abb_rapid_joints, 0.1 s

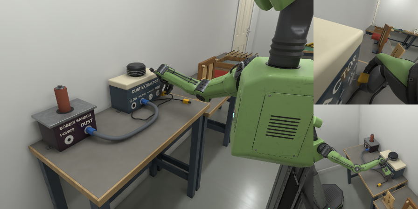R joints 37 48 58 -84 94, 514 -680 56, 32 -14 -94, -40 -92 1, 30, tips 16 24 125, 20 69 126, 4 70 125, -12 63 122. Torso joints 656. Base. Camera 194 517 556, 26 -86 -43, -96 -29 -1
MoveAbsJ [36.8,47.7,57.9,-83.7,94.0], vmax, fine, tool0;
g_MoveTo 30.3;
Set_thumb [15.6,24.2,124.5];
Set_index [20.0,69.2,126.0];
Set_middle [4.5,69.7,125.4];
Set_ring [-12.2,62.6,121.6];
Set_torso [656.0];
Set_base [0.0,0.0,0.0];

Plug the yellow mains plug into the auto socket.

MoveAbsJ [42.8,46.8,51.7,-84.9,88.0], vmax, fine, tool0;
g_MoveTo 15.3;
Set_thumb [18.4,50.2,116.5];
Set_index [19.7,50.8,120.8];
Set_middle [4.8,60.4,122.3];
